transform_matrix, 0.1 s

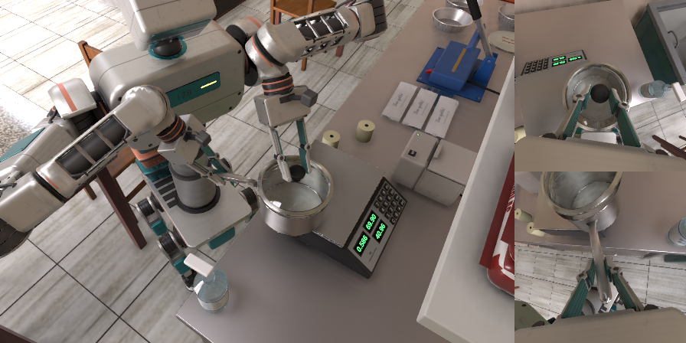R 382 -50 1094, 26 41 -87, 61 -77 -18, 23. L 528 68 1175, 50 -7 -86, -14 -99 0, 39. Camera 879 -290 1777, -51 36 -78, 58 81 0
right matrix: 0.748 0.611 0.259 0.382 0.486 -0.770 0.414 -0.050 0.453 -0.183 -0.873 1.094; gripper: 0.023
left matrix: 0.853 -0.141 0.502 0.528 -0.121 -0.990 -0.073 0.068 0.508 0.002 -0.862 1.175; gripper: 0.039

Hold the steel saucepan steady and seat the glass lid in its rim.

right matrix: 0.749 0.610 0.259 0.383 0.485 -0.771 0.413 -0.050 0.452 -0.184 -0.873 1.094; gripper: 0.017
left matrix: 0.855 -0.141 0.499 0.524 -0.122 -0.990 -0.072 0.070 0.504 0.001 -0.864 1.175; gripper: 0.000
